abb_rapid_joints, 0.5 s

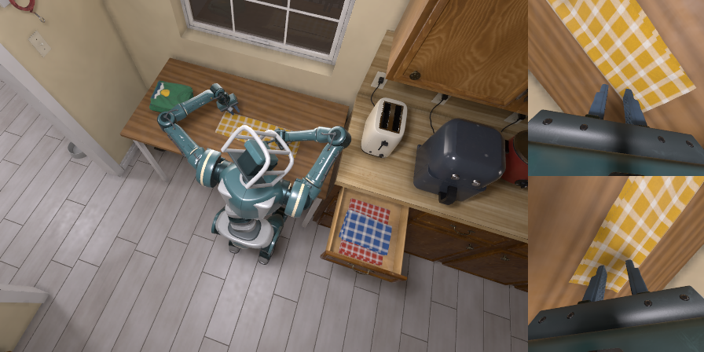R joints 123 16 -122 121 -103 52 -30, 415 -11 901, 42 15 -89, 57 73 39, 33. L joints 103 66 -101 100 -75 69 -113, 499 287 932, 22 -32 -92, -53 75 -39, 27. Torso joints 315. Base. Camera -431 -198 2278, 40 13 -91, 34 -94 2
T_ROB_R: MoveAbsJ [122.9,15.9,-122.5,121.3,-102.8,51.9,-29.9], vmax, fine, tool0;
T_ROB_R: g_MoveTo 33.4;
T_ROB_L: MoveAbsJ [103.3,65.5,-100.9,99.5,-75.2,69.3,-113.0], vmax, fine, tool0;
T_ROB_L: g_MoveTo 26.9;
Set_torso [315.3];
Set_base [0.0,0.0,0.0];

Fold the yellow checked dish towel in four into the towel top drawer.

T_ROB_R: MoveAbsJ [120.3,4.9,-118.4,107.7,-87.7,54.5,-56.0], vmax, fine, tool0;
T_ROB_R: g_MoveTo 36.4;
T_ROB_L: MoveAbsJ [103.3,46.0,-101.2,84.5,-73.8,78.2,-123.1], vmax, fine, tool0;
Set_base [-0.1,0.0,0.0];
